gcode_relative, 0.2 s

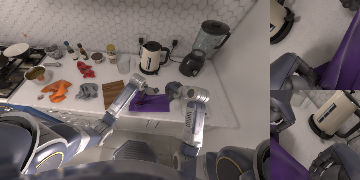R 463 -176 518, 8 3 -100, 92 37 9, 0, tips 15 45 122, 21 58 125, 4 58 124, -13 55 121, -28 57 109. L 467 -10 456, -24 9 -97, -91 33 25, 0, tips 14 -39 125, 24 -49 125, 6 -50 127, -9 -40 59, -21 -40 54. Base. Head 6 57. Camera 103 6 1095, 54 5 -84, 10 -100 0

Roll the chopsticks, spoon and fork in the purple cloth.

T1 G91 G1 X-1.9 Y0.2 Z1.2 A0.0 B0.0 C0.0 S0.1
T2 G91 G1 X-1.2 Y1.8 Z7.9 A-0.6 B-1.9 C0.0 S0.2
T2 M100 (ring) -0.9 -0.9 -1.6
T2 M100 (little) -0.3 -0.8 -1.2
